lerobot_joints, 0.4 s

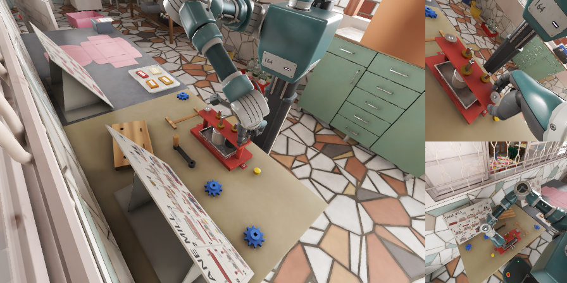R joints 106 1 -121 94 -38 77 56, 345 77 119, -1 -1 -100, -97 -24 1, 36, tips 15 21 124, 24 72 125, 6 72 126, -10 40 66, -22 39 59. Torso joints 711. Base. Camera 821 296 592, -58 -41 -71, -67 74 11
{"j1.pos": 105.7, "j2.pos": 1.2, "j3.pos": -121.3, "j4.pos": 93.6, "j5.pos": -38.5, "j6.pos": 77.1, "j7.pos": 56.1, "grip.pos": 38, "thumb_x.pos": 15.2, "thumb_y.pos": 21.0, "thumb_z.pos": 124.4, "index_x.pos": 23.5, "index_y.pos": 72.3, "index_z.pos": 125.3, "middle_x.pos": 6.5, "middle_y.pos": 72.3, "middle_z.pos": 125.6, "ring_x.pos": -9.8, "ring_y.pos": 40.2, "ring_z.pos": 66.2, "little_x.pos": -21.7, "little_y.pos": 38.8, "little_z.pos": 59.4, "t1.pos": 711.2, "forward.pos": 0.0, "left.pos": 0.0, "turn_left.pos": 0.0}

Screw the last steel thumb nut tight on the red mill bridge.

{"j1.pos": 92.8, "j2.pos": -3.4, "j3.pos": -105.9, "j4.pos": 96.0, "j5.pos": -69.0, "j6.pos": 105.5, "j7.pos": 32.9, "grip.pos": 38, "thumb_x.pos": 15.3, "thumb_y.pos": 21.1, "thumb_z.pos": 124.4, "index_x.pos": 23.5, "index_y.pos": 71.8, "index_z.pos": 125.3, "middle_x.pos": 6.5, "middle_y.pos": 73.0, "middle_z.pos": 125.6, "ring_x.pos": -9.8, "ring_y.pos": 40.3, "ring_z.pos": 65.6, "little_x.pos": -21.5, "little_y.pos": 38.8, "little_z.pos": 59.5, "t1.pos": 712.8, "forward.pos": 0.2, "left.pos": -0.1, "turn_left.pos": 0.0}
